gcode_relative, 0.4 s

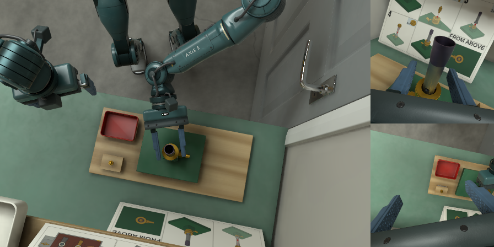R 463 -223 306, 0 0 -100, 0 100 0, 110. L 624 -33 133, 96 -9 -27, -10 -100 0, 54. Base. Camera 683 -13 1016, -14 4 -99, 23 97 0

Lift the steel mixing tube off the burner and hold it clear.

T2 G91 G1 X0.1 Y0.4 Z0.2 A0.0 B0.0 C0.0 S9.6
